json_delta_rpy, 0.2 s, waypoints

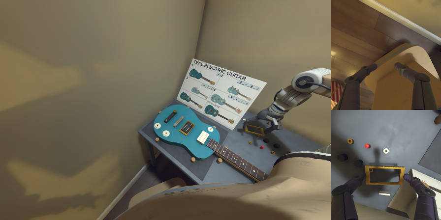R 225 -595 825, 0 2 -100, 62 78 2, 87, tips 0 -55 146, 0 49 147. L 50 330 431, 0 0 -100, 84 -54 0, 40, tips 0 28 146, 0 -28 147. Base. Head -20 49. Camera 93 -29 1344, 62 -23 -75, -34 -94 0

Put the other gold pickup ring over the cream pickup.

{"right": {"position": {"x": 10.4, "y": 105.0, "z": 10.6}, "rotation": {"roll": 1.1, "pitch": -0.4, "yaw": 23.5}, "grip": 0.58, "thumb": {"thumb_x": 0.0, "thumb_y": 6.7, "thumb_z": 0.8}, "index": {"index_x": 0.0, "index_y": -12.0, "index_z": -0.2}}, "left": {"position": {"x": 0.6, "y": 0.4, "z": -0.5}, "thumb": {"thumb_x": 0.0, "thumb_y": -0.1, "thumb_z": 0.0}, "index": {"index_x": 0.0, "index_y": -0.4, "index_z": -0.2}}, "head": {"pan": 0.2, "tilt": 0.0}}
